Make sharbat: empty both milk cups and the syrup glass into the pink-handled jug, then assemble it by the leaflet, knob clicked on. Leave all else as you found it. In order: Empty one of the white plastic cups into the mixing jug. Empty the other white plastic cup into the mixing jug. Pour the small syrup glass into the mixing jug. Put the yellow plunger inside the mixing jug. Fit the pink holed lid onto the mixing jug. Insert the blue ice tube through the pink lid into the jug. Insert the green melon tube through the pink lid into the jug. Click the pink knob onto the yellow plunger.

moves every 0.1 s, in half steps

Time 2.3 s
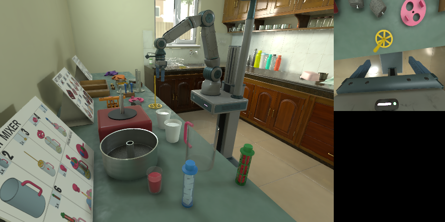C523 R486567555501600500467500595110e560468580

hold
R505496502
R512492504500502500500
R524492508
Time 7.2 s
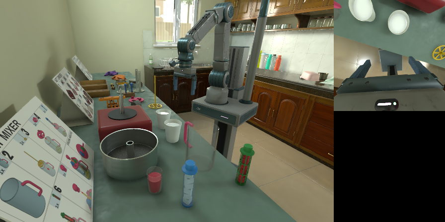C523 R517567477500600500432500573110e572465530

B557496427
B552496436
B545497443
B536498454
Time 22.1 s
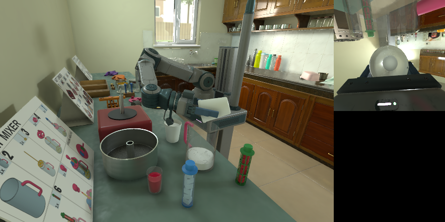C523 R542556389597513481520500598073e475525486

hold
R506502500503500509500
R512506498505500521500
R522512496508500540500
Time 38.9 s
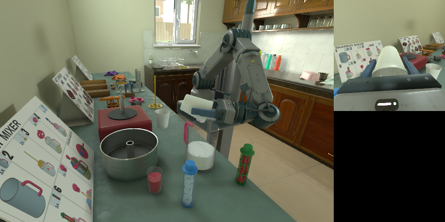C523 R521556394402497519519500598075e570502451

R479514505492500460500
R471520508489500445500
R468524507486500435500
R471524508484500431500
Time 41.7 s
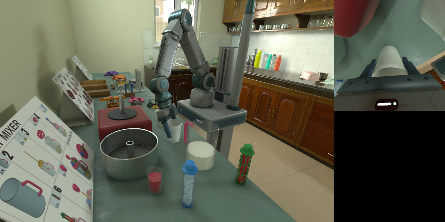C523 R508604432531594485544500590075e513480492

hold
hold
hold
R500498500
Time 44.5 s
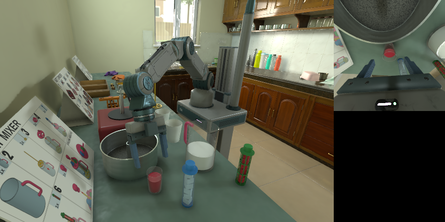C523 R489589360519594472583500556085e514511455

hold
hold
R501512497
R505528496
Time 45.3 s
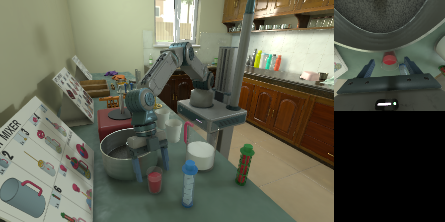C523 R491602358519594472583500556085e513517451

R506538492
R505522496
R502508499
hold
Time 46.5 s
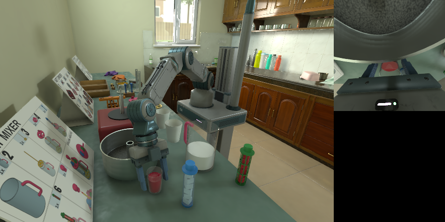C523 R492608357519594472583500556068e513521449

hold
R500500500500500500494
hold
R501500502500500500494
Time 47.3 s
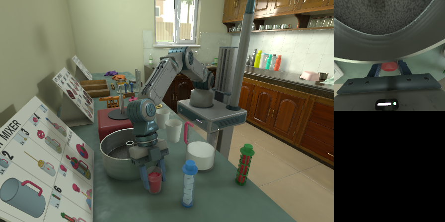C523 R492608357519594472583500556048e513521449

R500500500
R500500500500500500494
hold
hold
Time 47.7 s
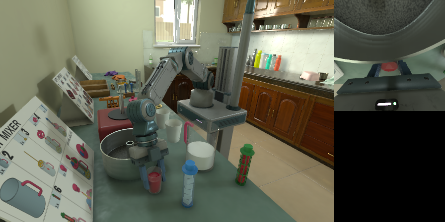C523 R492608357519594472583500556048e513521449

R501490502
R501478502500498500500
R505458507500490500500
R507442514500480500500
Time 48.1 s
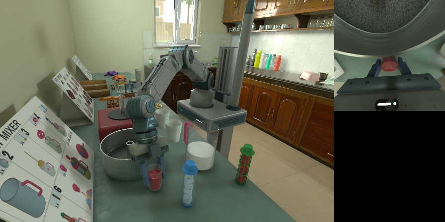C523 R492604357520594473581500558048e513519450

R514422527500468500500
R518410540500458500500
R527402552501448502500e497446539
R535404564503442503500
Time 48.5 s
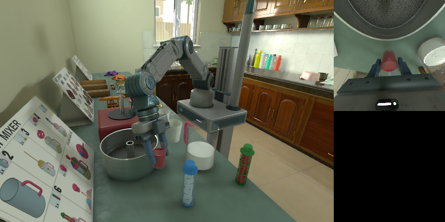C523 R496586365526594479561501579048e513509457

R542408572504442505500
R548414576505442509500
R556428574507444514500
R560444568506446517500
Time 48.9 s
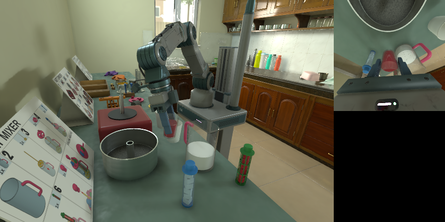C523 R505569380526596492524501597048e518495466

R560462557504454518500
R553476547503462516500
R543488532502474512500
R530494519501484508500
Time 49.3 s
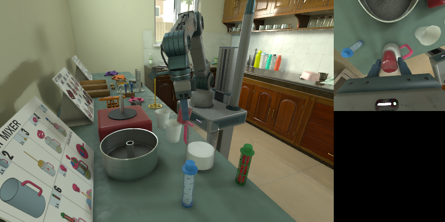C523 R515563389517599500498500600048e526485473

R516498509501492504500
hold
R500500500
hold
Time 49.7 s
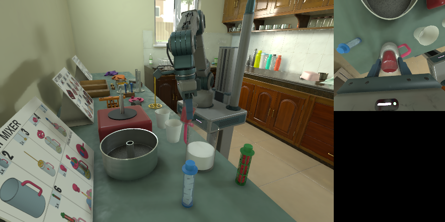C523 R518563391514599501493500600048e528484474

hold
hold
hold
hold
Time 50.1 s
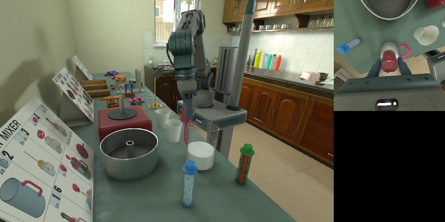C523 R518563391514599501493500600048e528484474

hold
hold
hold
hold
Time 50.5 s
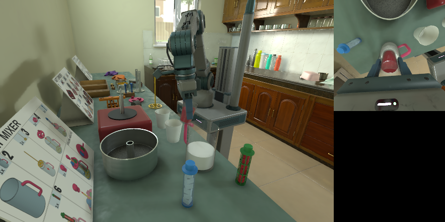C523 R518563391514599501493500600048e528484474

hold
hold
hold
hold
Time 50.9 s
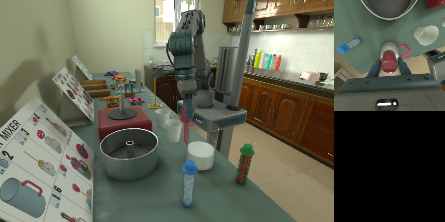C523 R518563391514599501493500600048e528484474

R500498500498500507500
R500496500499500515500
R503494501498500526500
R502496499498500537500
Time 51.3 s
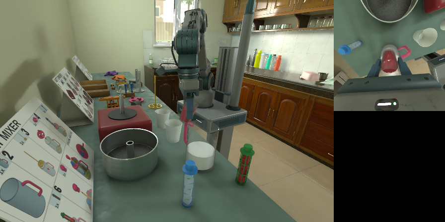C523 R518563391504600500493500600048e531482475

R500498500496500544500
R500500500497500546500
R496502499498500543500
R494508500498500543500
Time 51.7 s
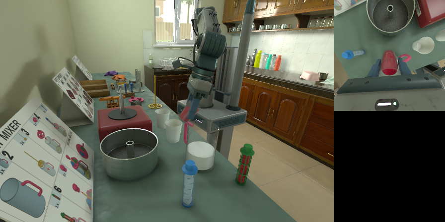C523 R518563391473596498493500600048e541479476

R492512501497500541500
R494512500496500537500
R494510500497500535500
R494508500499500534500
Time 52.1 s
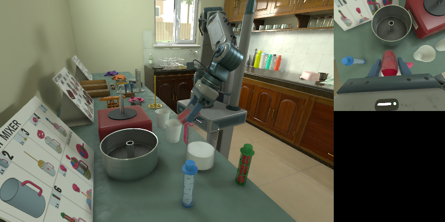C523 R516565390448585496493500600048e549480474

R496504499499500534500
R496502499497500535500
R498500501497500535500
R503496501497500535500
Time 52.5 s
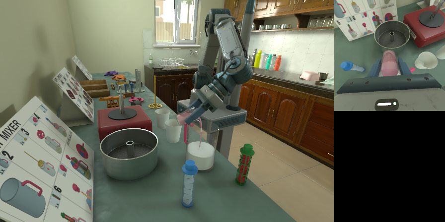C523 R515566390428570495493500600048e555482470

R504494501499500534500
R504494501497500535500
R504490501497500535500
R507488502498500537500
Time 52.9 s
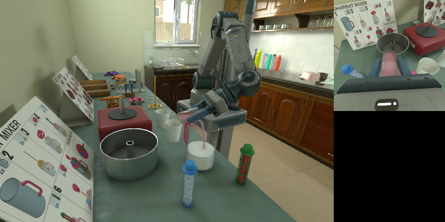C523 R516565390413550494493500600048e562485466

R511484500497500541500
R513484502498502543500
R515484501497500546500
R516482503498500547500e537540466
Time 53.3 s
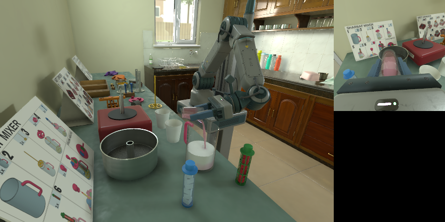C523 R519562391403521493493500600048e570491461

R518482502498500547500
R518484502497500546500
R515488501498500537500
R511490500498502524500
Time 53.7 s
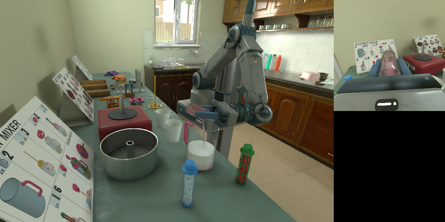C523 R522558391401490493493500600048e578499455

R504494501498502513500
R501498502499500504500
hold
hold
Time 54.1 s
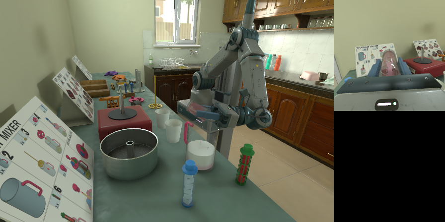C523 R523558391401484493493500600048e579501454

hold
hold
hold
hold
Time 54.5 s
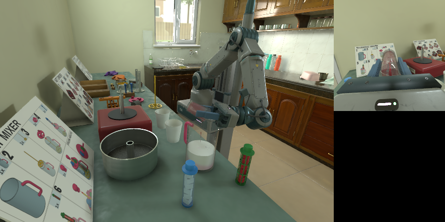C523 R523558391401484493493500600048e579501454

hold
hold
hold
hold
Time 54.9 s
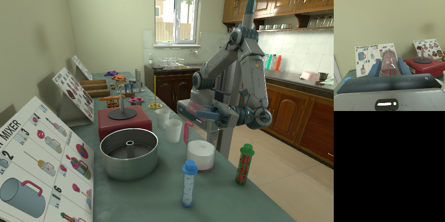C523 R523558391401484493493500600048e579501454

hold
hold
hold
hold
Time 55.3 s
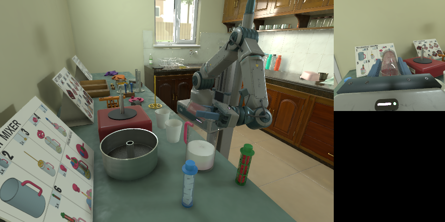C523 R523558391401484493493500600048e579501454

hold
hold
hold
hold
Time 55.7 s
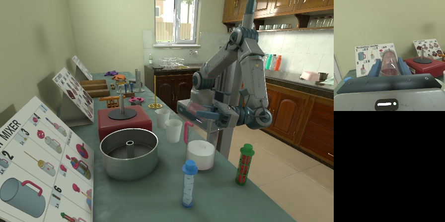C523 R523558391401484493493500600048e579501454

hold
hold
R496502499501500491500
R489506500501500478500
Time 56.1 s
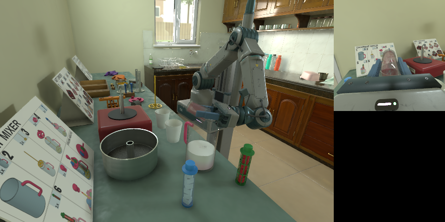C523 R523558391401487493493500600048e578500454

R481512500503500459500
R477518502503500442500
R475522500503500431500
R477522500504500427500
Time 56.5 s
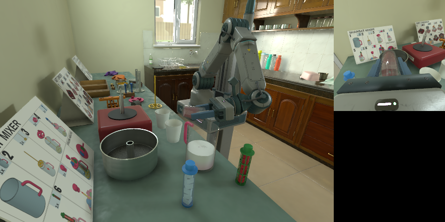C523 R518562391403524494494500600048e569490461

R481520500506500426500
R489514500504500427500
R496504499503500425500
R497496499503500425500
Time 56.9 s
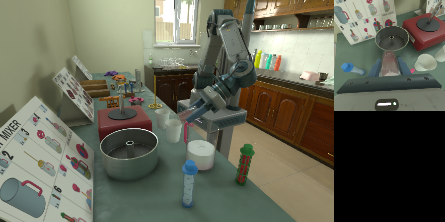C523 R516565390429570496494499600048e555481471

R492494496502504427500
R483498489503510429500
R467512471500522432500
R451530458496532436500
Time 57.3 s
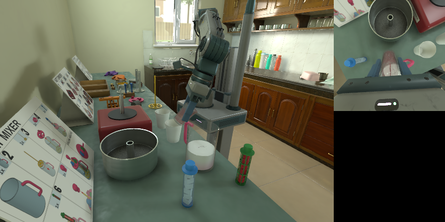C523 R513564387472596500502500600048e540482471

R443550441492542441500
R440562432490550446500
R441572423488556453500
R442578421484558459500
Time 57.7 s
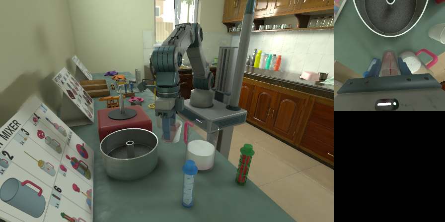C523 R501575373510599496535500594048e521500459

R453586425482562468500
R462592435483566476500
R474598450486562486500
R484596465491552493500
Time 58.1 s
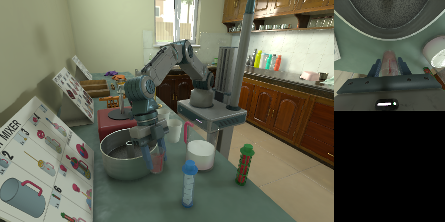C523 R493593359522595476572500569048e512516452

R492582484497534497500
R500562494500518500500
R500540500502508499500
R500520500
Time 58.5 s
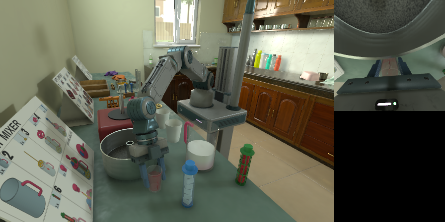C523 R492607357519594472583500556048e512520450

hold
hold
hold
hold
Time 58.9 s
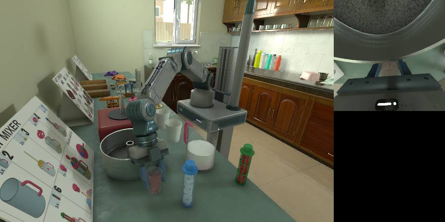C523 R492607357519594472583500556048e511521450

hold
hold
hold
hold
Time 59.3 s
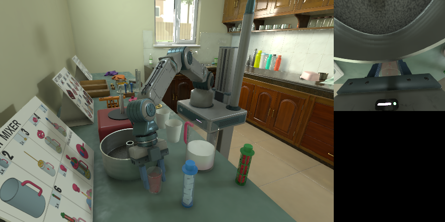C523 R492607357519594472583500556048e511521450

hold
hold
hold
hold
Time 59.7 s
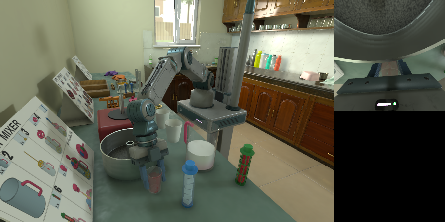C523 R492607357519594472583500556048e511521450

hold
R501500502500500500537
hold
hold
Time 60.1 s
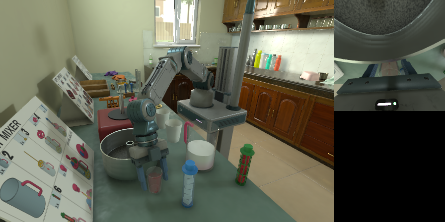C523 R492608357519594472583500556081e511521450

hold
hold
R498492501e494496508
R497482503
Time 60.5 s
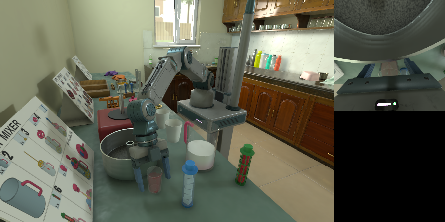C523 R492607357519594472583500556085e511521450

R494460513
R493436522
R488416538501500502500
R484410557503500503500
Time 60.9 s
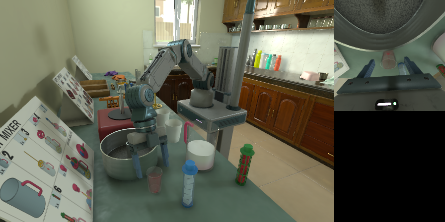C523 R490595361519594472583500556085e511512455

R485412579508498504500
R488420598510498505494
R488434612511498507500
R489446620512496509494
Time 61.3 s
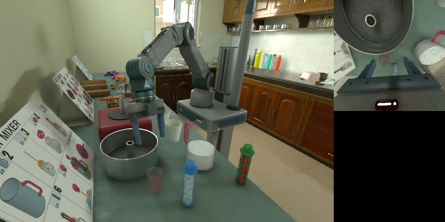C523 R487579380515596477582500557079e515494469

R487456627513496508500
R487464632513498508494
R487470634513500508500
R487474634513502506494
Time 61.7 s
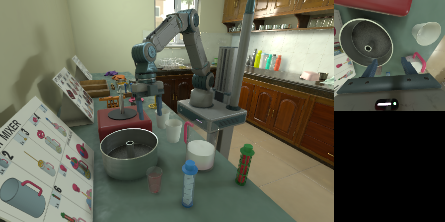C523 R484570407509598485582501558068e522480485

R486478634513502506500
R486482634510502505494
R486484634508502504500
R487484634508504504494
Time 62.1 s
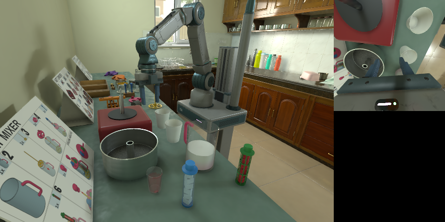C523 R481566435505599491582501557056e530471501

R487484634508504504500
R489484633
R492484634504502501500
R494482634504502501500
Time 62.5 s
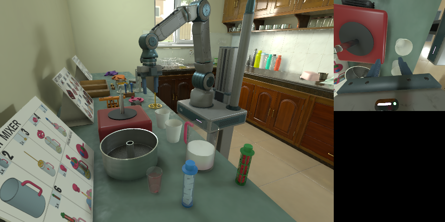C523 R479563462503600494584501555050e540466514

R496482633505502502500
R496482633
R498480632504500501500
R500480633504498501500
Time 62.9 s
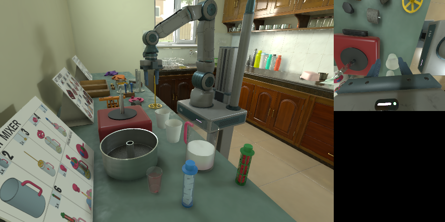C523 R478559490502600496584501554050e551464524

R500480633504498501500
R500480633
R498480634504498501500
R499482632505498502500
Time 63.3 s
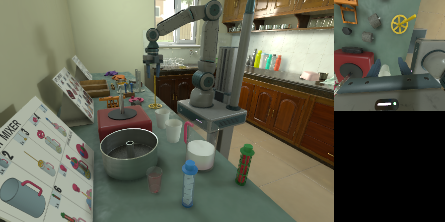C523 R478555517501600497584500555050e559464530

R500484627
R501488616
R499494594504498501500
R498500562
